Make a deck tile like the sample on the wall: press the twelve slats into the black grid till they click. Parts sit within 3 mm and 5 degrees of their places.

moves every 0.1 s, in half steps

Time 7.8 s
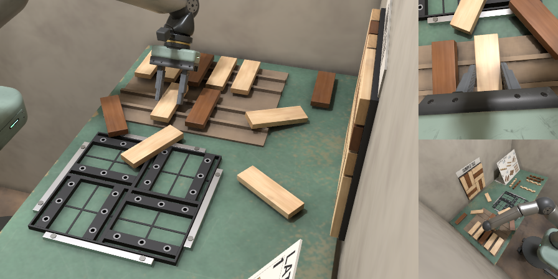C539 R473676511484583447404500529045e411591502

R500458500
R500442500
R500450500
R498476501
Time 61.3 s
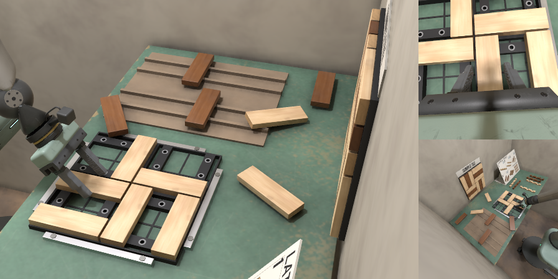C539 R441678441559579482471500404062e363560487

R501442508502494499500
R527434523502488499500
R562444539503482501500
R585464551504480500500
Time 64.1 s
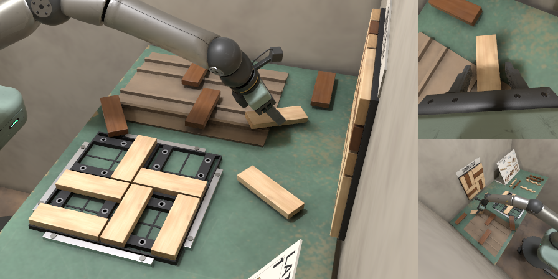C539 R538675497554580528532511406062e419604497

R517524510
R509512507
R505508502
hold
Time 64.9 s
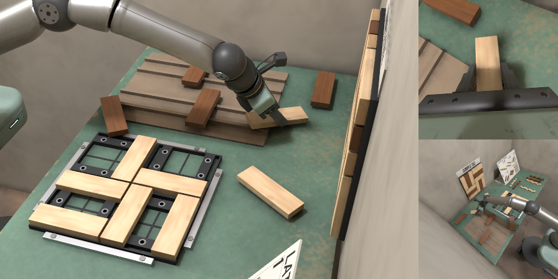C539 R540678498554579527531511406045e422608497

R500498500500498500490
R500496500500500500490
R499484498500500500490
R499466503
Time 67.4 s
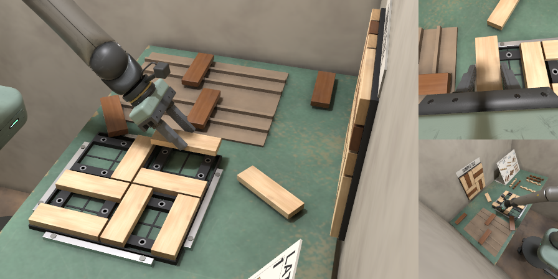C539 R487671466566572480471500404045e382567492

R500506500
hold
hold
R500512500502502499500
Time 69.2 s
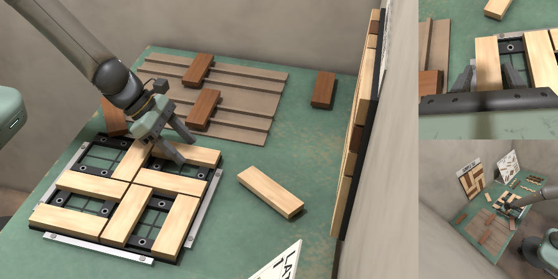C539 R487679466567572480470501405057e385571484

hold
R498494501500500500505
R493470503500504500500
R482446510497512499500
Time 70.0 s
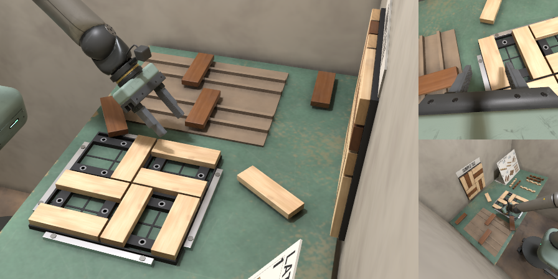C539 R477665475563569464449501414062e374563503

R433486563498538501500
R432488564502538504500
R433486563505538507500
R435488562506538508500
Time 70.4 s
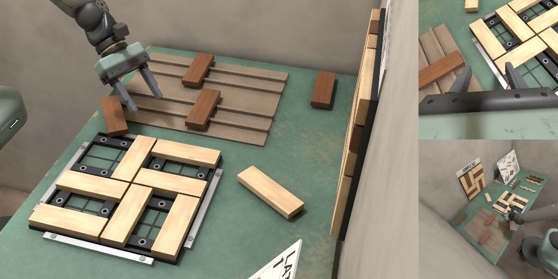C539 R462661489549570449427501432062e366560508

R439488561508536509500
R439488561513536510500
R439492556515534511500
R440500554517534510500
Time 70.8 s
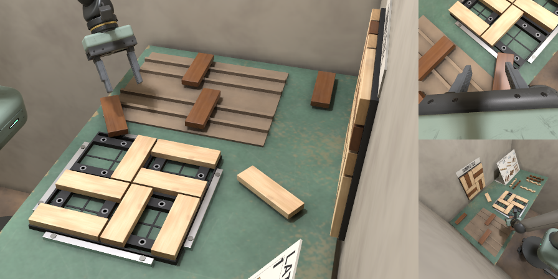C539 R448659501530578445412501453062e362559510

R446516541517532510500
R455532526517528508500
R475528513510518504500
R491510504
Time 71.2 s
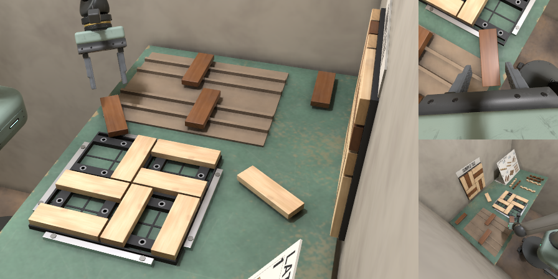C539 R439663508515585449404500472062e363559511

hold
hold
R505522481
R510542463501498497500
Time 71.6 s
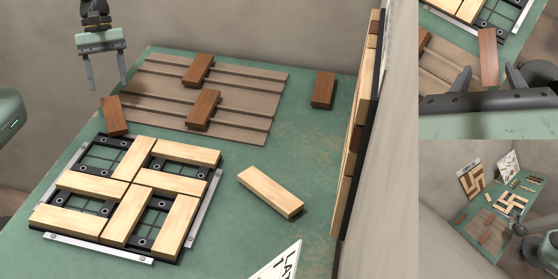C539 R439665506515585450404500472062e364559511

R511548460
R508542468501500497500
R506534478
R504524485
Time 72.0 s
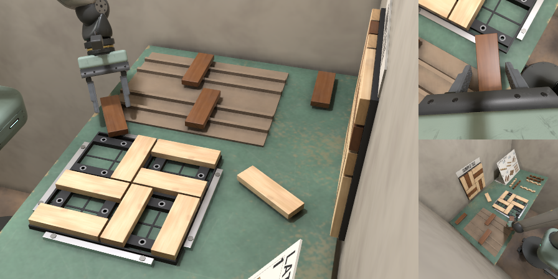C539 R441675499517585450404502472062e369561511

R503514492
hold
R499500498
R500500500499500498460
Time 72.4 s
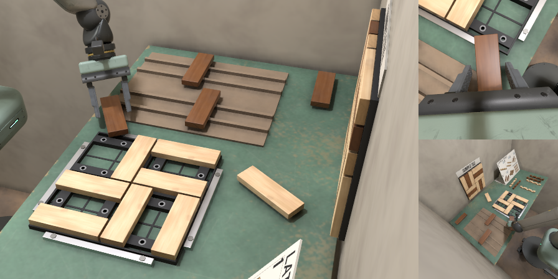C539 R441677498517585450404502471062e370562511

R500500500500500500460
R500500500500500500460
R500500500500500500490
R500498500500500500490
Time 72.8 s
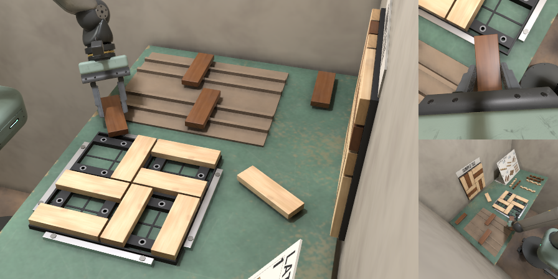C539 R441677498517585450404503471045e370562511

R500486500500500500490
R500472500
R500458500
R500452500
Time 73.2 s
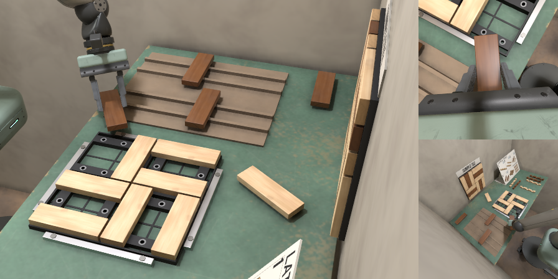C539 R442671498517585450404503471045e367560510

R500466500
hold
hold
hold
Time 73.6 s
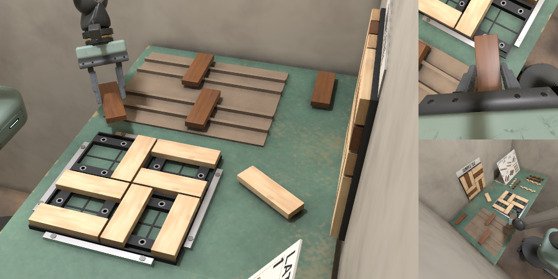C539 R442667498517585450404502471045e364559509

R510500472500506500500
R520500439500512500500
R528500418500516500500
R532500408500518500500
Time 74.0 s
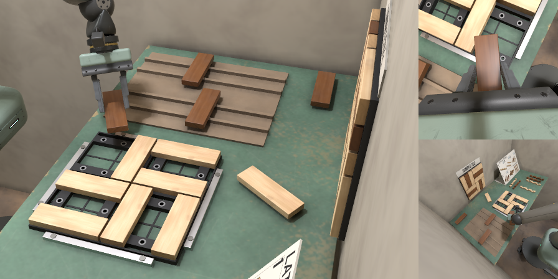C539 R445667487513585449402502479045e368560507

R535500403501520502500
R535498403500520500500
R535498403498520501500
R535500403498520501500
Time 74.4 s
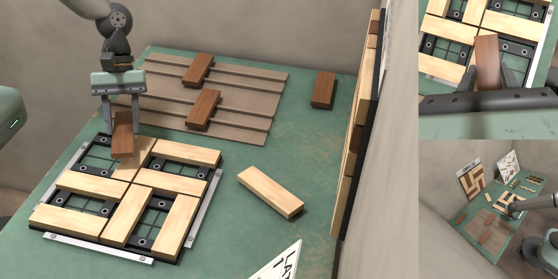C539 R453667465504585448400501495045e377564502

R535500403500520500500
R533498403500520500500
R533500403500518500500
R535500403500518500500
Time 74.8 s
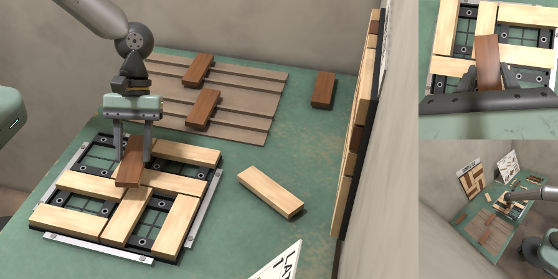C539 R461667444495585448400501510045e388571495

R533500403500520500500
R534500407500520500500
R530504418500516500500
R525512431498514501500
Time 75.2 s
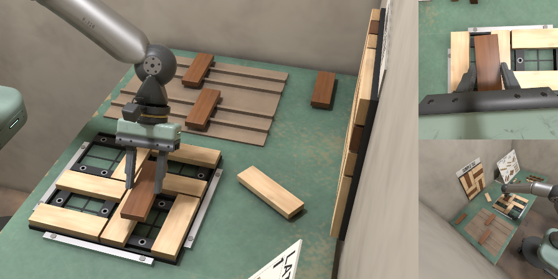C539 R468667423487586450403500524045e399581485

R517524454497510499500
R508530477499506498500
R501518493
hold
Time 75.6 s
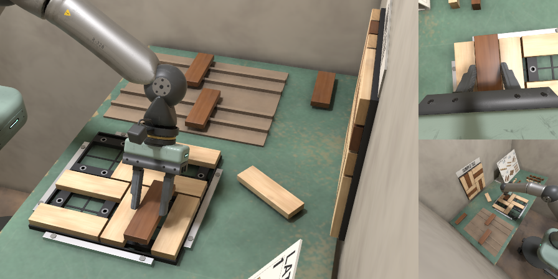C539 R470672417485585450404500530045e404586482

hold
R501508502501500502500
R499516503
R498518501
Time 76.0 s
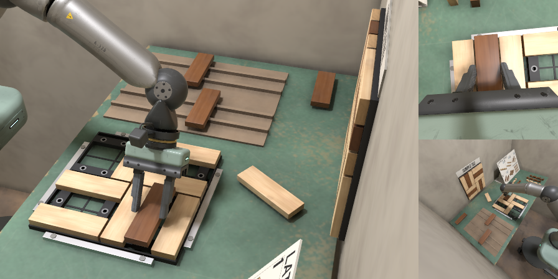C539 R470674417484585451404500530045e404587481

R500516500
R502514499
R500510500
hold
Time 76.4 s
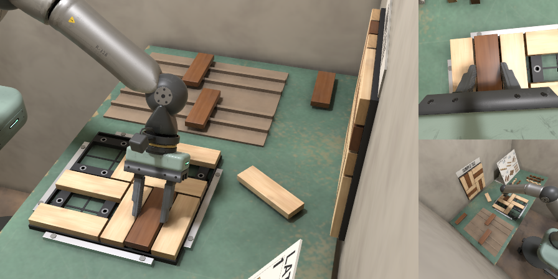C539 R470677417485585450404500529045e405588481

hold
R499500503
R499498503500500500515
R498498501500500500512
R498500501
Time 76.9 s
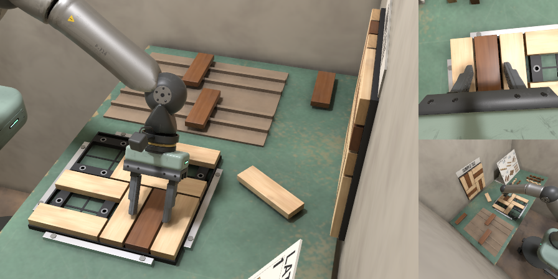C539 R470676417485585450404500529057e405588482

hold
R501498502
R500490500
R500486500
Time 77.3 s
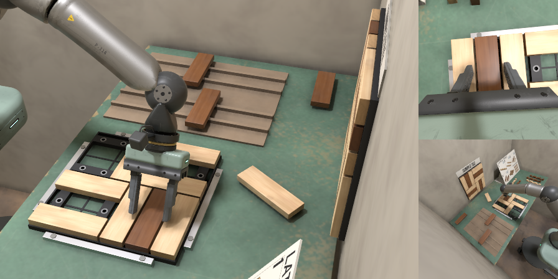C539 R470675417485585450404500529057e405587481

R502490499
R502498499
hold
R499502498500500500467
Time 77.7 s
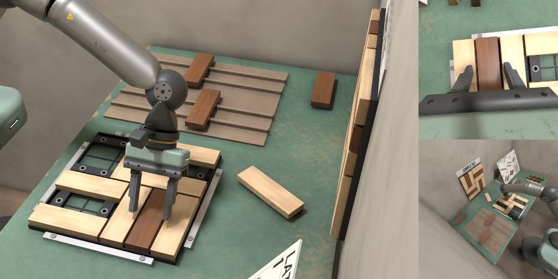C539 R470674417485585450404500529057e405587481

hold
R500500500
hold
R500500500
R500508500
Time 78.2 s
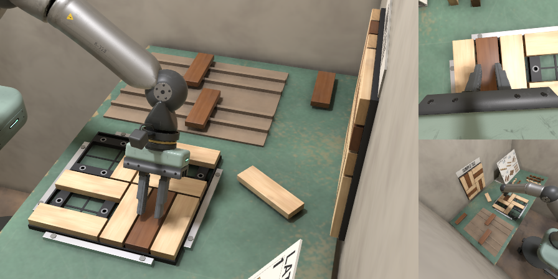C539 R470675417485585450404500529024e405587481

R500518500
R500520500
R500516500
hold
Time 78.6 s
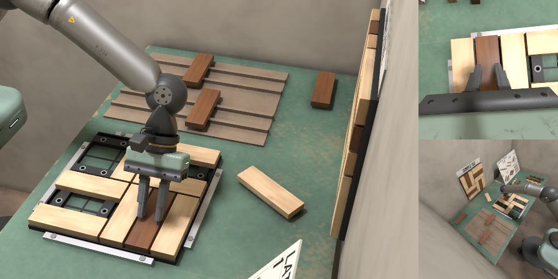C539 R470677417485585450404500529024e405588481

hold
R500502500
R501486502501500502538
R508464509500496500500
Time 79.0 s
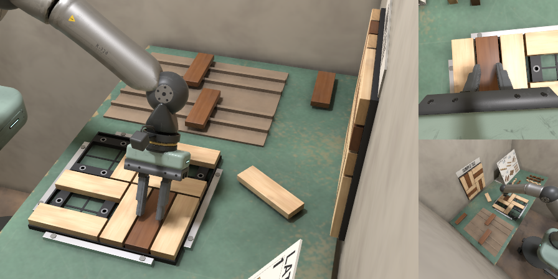C539 R470675417484585450404499529044e405588481

R519450518500488500500
R537456530498476501500
R553470538496468500500
R563480541496464500500
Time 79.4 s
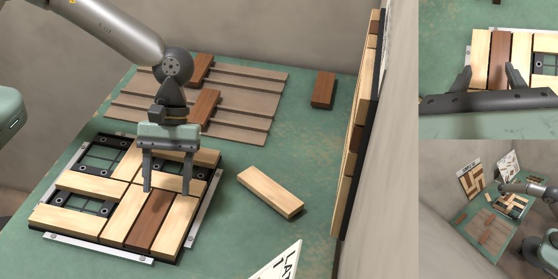C539 R480666424495584446400500510062e403585485

R565486540496464500500
R564492542495464498500
R564490542495464498500
R563490541495464498500
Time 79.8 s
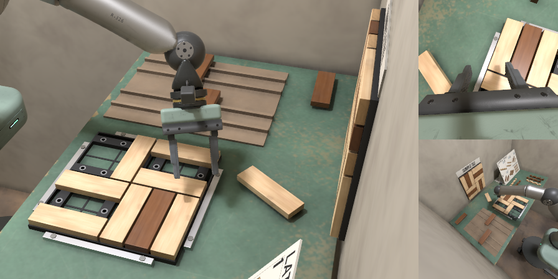C539 R494664433510582444402500482062e405586488

R564490542497464497500
R566490542497462497500
R565494540497462497500
R568502536497464497500
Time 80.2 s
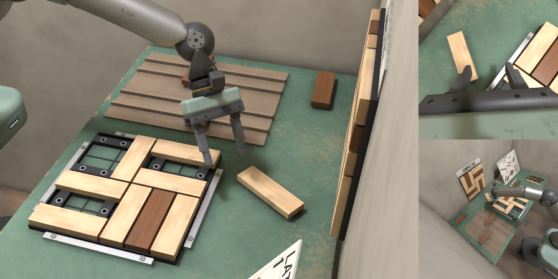C539 R508662442528580447411501455062e407588489

R566508528497464497500
R564520518497466497500
R555524507498470494500
R534518503498482496500
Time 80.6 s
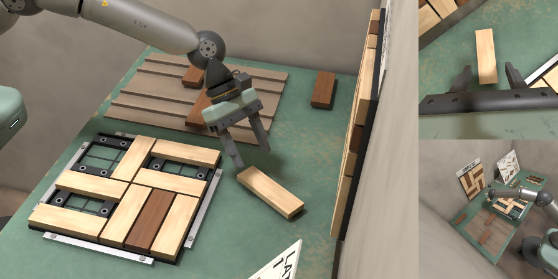C539 R521666446541578453424502435062e411593486

hold
hold
R499500498
hold
hold
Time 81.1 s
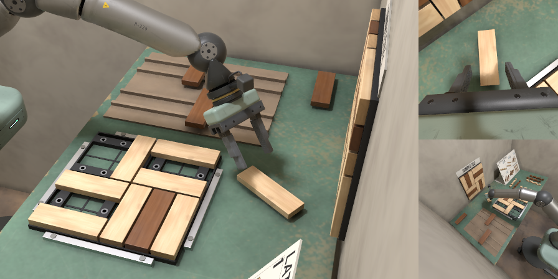C539 R522666446542578453424502435062e412594486

R514522483
R528544469498500501500
R532552467
R526540474498500501500
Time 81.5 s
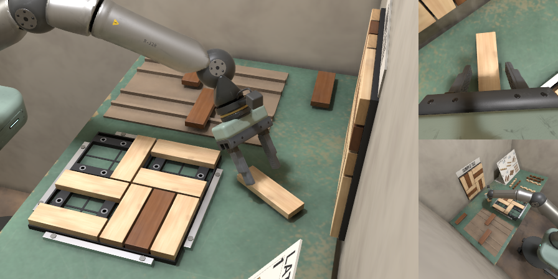C539 R526674440541578453424501435062e417603483

R519532479
R513524484
R507514491
hold
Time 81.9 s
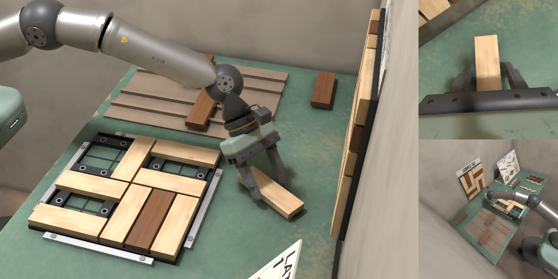C539 R530679437541578453424500435062e420609481

R502502499
R500500500500500500460
R500502500500500500460
R500500500500500500460
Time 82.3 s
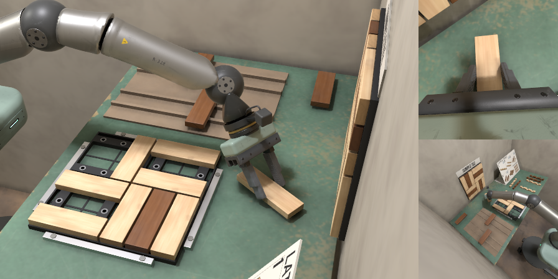C539 R530680437541578453424500435045e420610481

R500498500500500500490
R500496500500500500490
R500484500500500500490
R500468500
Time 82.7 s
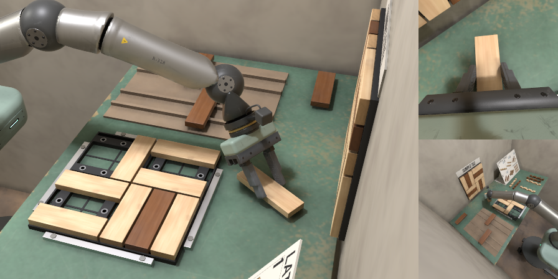C539 R530678437541578453424500435045e420609481

R500448500
R500442500
R500462500
R500488500
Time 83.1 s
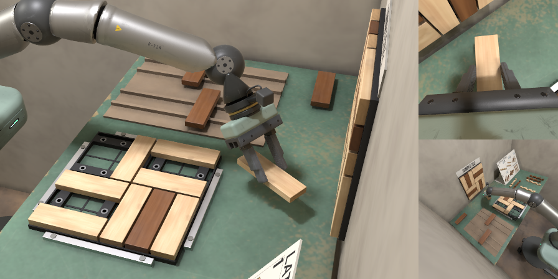C539 R530668437541578453424500435045e418606481

R500500500
hold
R496500502
R472500510500508500500
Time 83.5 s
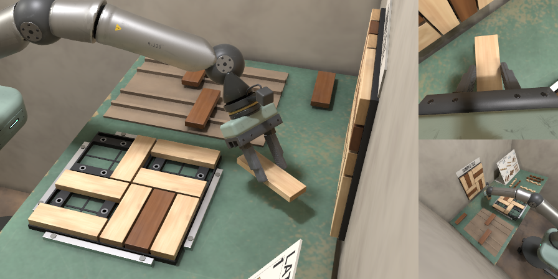C539 R529668437541578453424500435045e418606481

R441498521500518500500
R418496526500524500500e464430548
R403500528500530500500e460430554
R398500531501532502500
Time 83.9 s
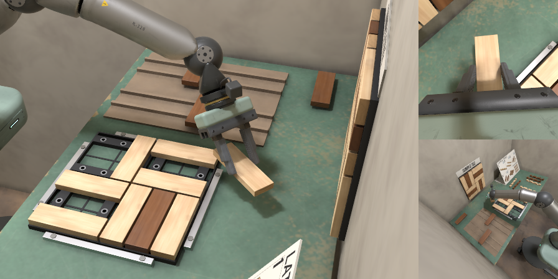C539 R513668442533578446414501449045e410591490

R398500531501530502500
R399500532501530502500
R397498533499532503500
R397500533499532503500
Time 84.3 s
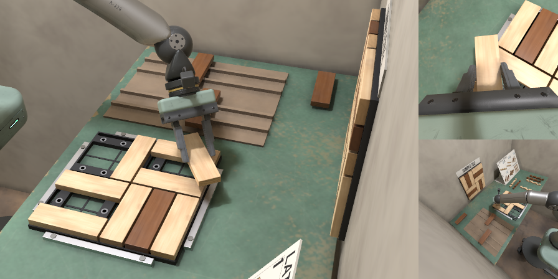C539 R490668449519578440405501470045e400580499

R397500533501532502500
R397500533501532502500
R397500533501532502500
R397500533501532502500
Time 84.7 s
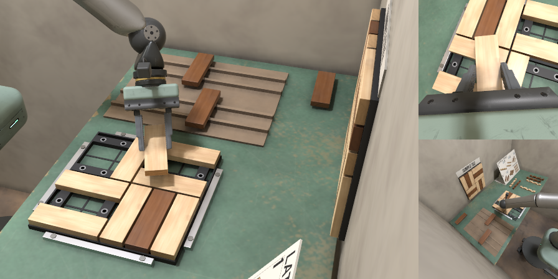C539 R468668456505578438400500493045e390572505

R397500533500532500500
R397500533500530500500
R399500532501530502500
R409504530501528502500
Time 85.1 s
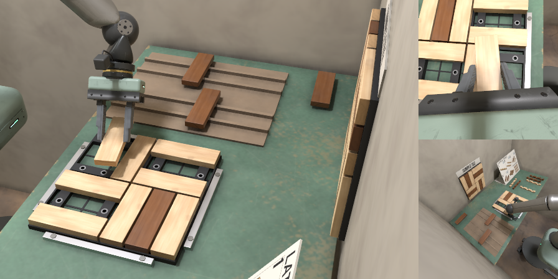C539 R445668463491578438401501515045e380566508

R426512525501524502500
R452522516501518502500
R475530508501512502500
R491520504
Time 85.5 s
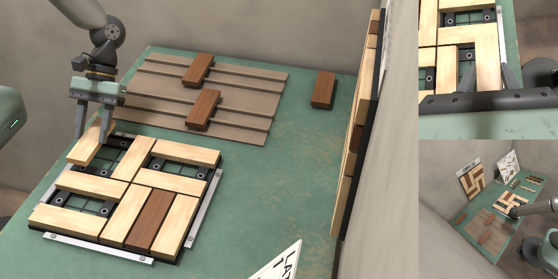C539 R433672467482578440404500529045e378565508

R498506501
hold
hold
R501508502
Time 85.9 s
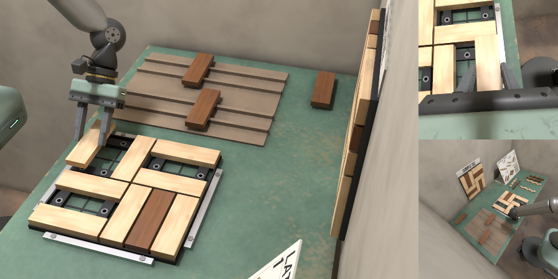C539 R433673467482578440404500529045e378565508

R501516502498498501500
R501518502
R501516502
R500516500
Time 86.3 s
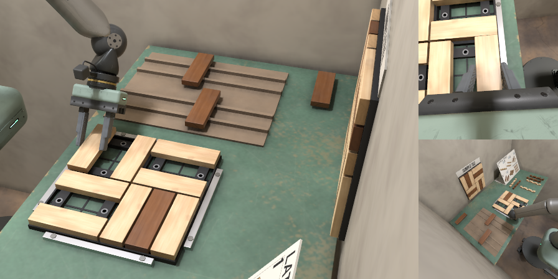C539 R433677468482578440404500528045e381566509

R500518500
R501518502
R501514502
R501514502
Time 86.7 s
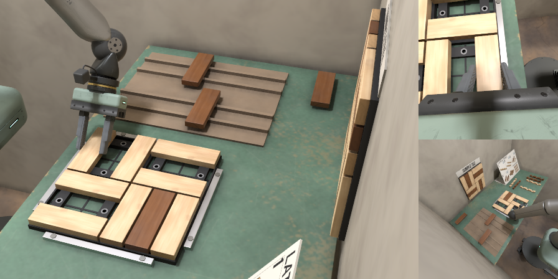C539 R433679467482577439404500529045e383567510

hold
hold
R501508502
R501504502503500501514
R501502502503500501512
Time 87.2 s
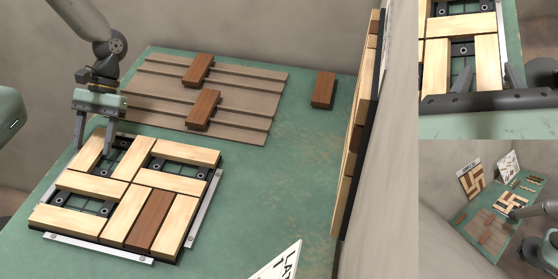C539 R433679468481577439404499529059e383568510

R502500499502500499500
hold
R501496502502498499505
R502476504500494500500
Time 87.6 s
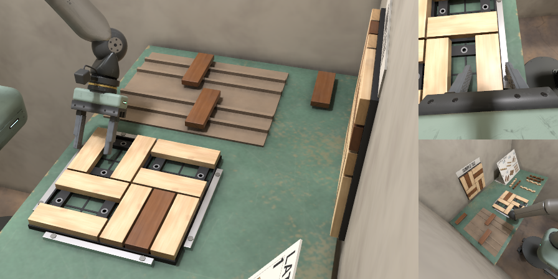C539 R433678468483578440404500527062e382567509

R503458507500488500500
R507458512498476501500
R512466512498466501500
R516474517498462501500
